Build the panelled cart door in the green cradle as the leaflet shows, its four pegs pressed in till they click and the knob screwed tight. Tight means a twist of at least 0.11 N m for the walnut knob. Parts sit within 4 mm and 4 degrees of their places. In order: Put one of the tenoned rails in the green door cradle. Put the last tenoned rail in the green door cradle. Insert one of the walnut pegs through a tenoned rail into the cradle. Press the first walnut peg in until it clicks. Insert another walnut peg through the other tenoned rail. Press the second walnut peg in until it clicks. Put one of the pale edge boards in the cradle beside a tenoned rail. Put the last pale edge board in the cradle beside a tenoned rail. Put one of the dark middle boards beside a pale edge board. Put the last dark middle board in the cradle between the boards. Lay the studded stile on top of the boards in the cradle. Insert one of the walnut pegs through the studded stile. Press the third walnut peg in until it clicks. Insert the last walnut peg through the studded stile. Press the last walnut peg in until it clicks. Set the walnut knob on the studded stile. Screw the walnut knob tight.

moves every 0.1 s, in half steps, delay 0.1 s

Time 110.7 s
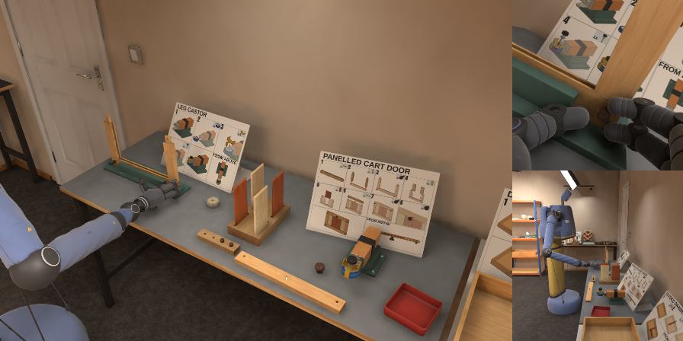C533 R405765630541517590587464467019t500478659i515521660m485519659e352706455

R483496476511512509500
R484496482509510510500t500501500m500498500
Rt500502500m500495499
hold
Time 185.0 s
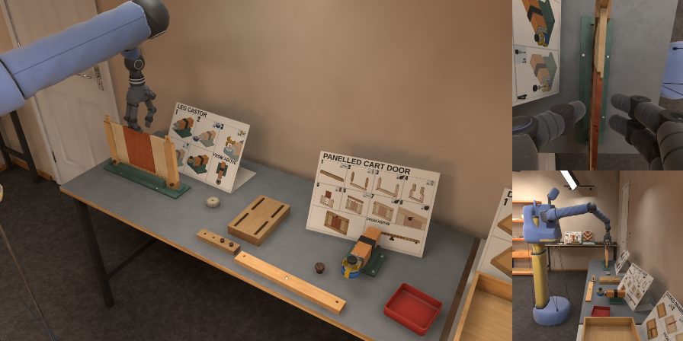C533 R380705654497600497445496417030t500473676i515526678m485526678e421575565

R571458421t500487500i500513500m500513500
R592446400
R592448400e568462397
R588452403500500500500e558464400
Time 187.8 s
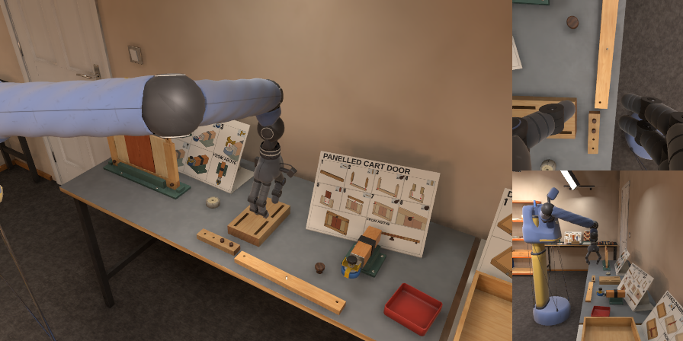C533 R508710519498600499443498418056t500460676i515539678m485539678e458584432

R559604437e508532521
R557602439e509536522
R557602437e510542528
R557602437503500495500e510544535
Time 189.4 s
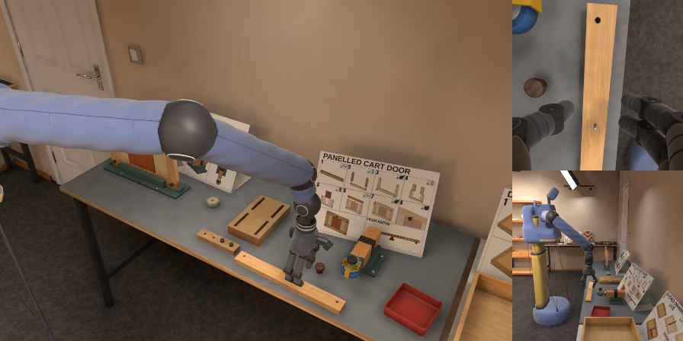C533 R533753494500600500443500418056t500460676i515539678m485539678e461599441

hold
R498516499e506524519
R498538499e505544524
R499550498e503556524
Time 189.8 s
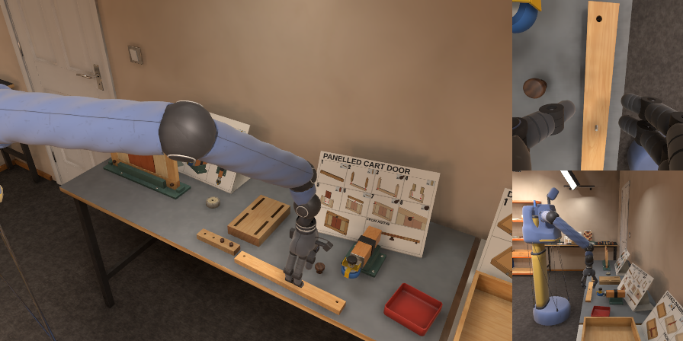C533 R533756494500600500443500418056t500460676i515539678m485539678e461600441

R500548500e504552526
R498546499e502554522
R498540501e500548523
R498524499e499532519
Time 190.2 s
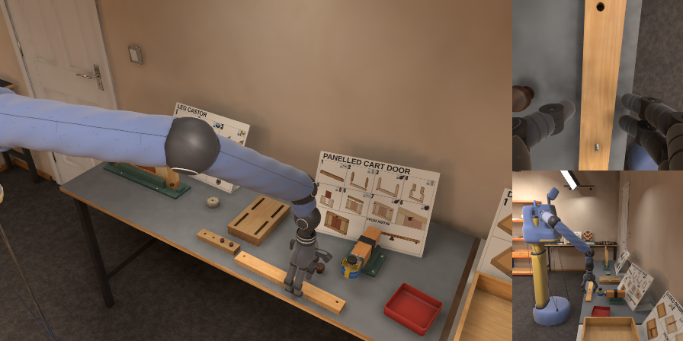C533 R534767494499600500443499418056t500460676i515539678m485539678e462610444

Re500518513
hold
hold
R498496499
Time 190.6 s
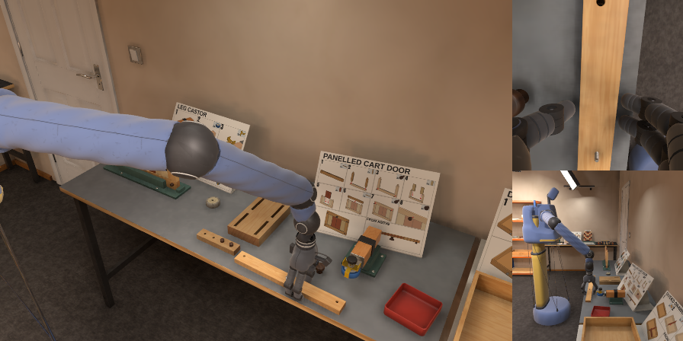C533 R534769494500600500443500418056t500460676i515539678m485539678e461613445

hold
hold
R497496497
hold
hold
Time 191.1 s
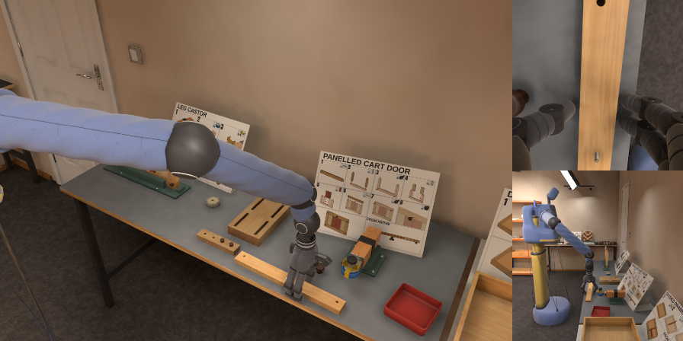C533 R534769494500600500443500418056t500460676i515539678m485539678e461613445

hold
Rt500505500i500495500m500495500
hold
Rt500505500i500495500m500495500
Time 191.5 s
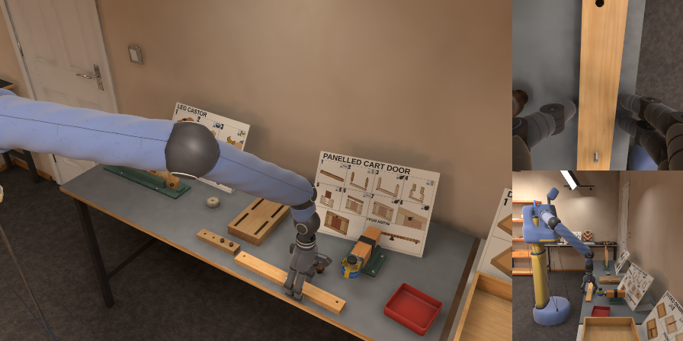C533 R534769494500600500443500418049t500463676i515536678m485536678e461613445

Rt500505500i500495500m500495500
Rt500505500i500495500m500495500
Rt500500501i500495500m500495500
Rt500501500i500499500m500499500
Rt500510497i500494498m500493498
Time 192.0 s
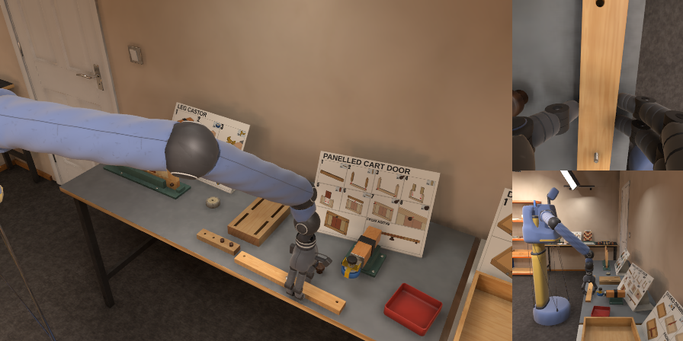C533 R534769494500600500443500418042t500466677i515531678m485531679e461613445

Rt500520493i500488496m500487496
Rt500525491i500483494m500482494
Rt500523492i500483495
Rt500523492i500482495m500482494
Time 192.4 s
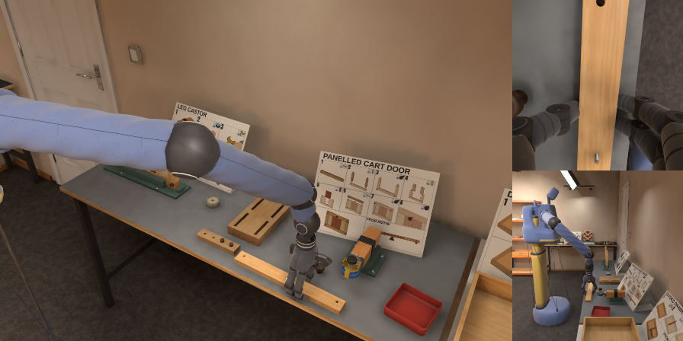C533 R534769494500600500443500418039t500469676i515530678m485530678e461613445

hold
hold
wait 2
R496492499
hold
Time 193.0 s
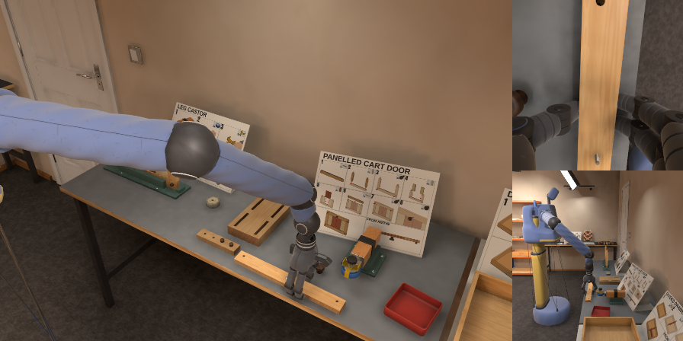C533 R534769494500600500443500418038t500470676i515530678m485530678e461613445

hold
hold
R492464502501502502500e498506492
R483434507501506504500e496500472
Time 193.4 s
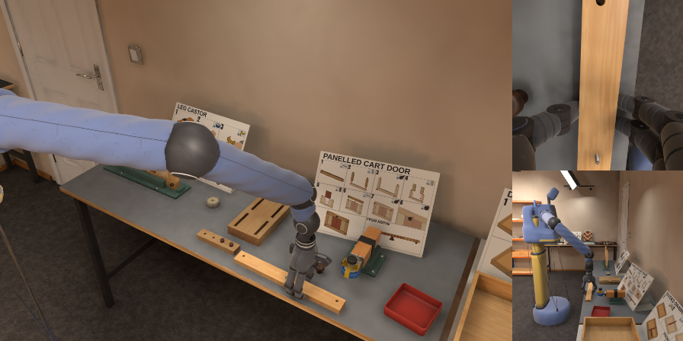C533 R533768494500600500443500418038t500470676i515530677m485530678e461613444

R456418519505518517500e495496474
R425416537507530531500e497500490
R407418546509536539500e499496496
R402422550510536541500e496494495
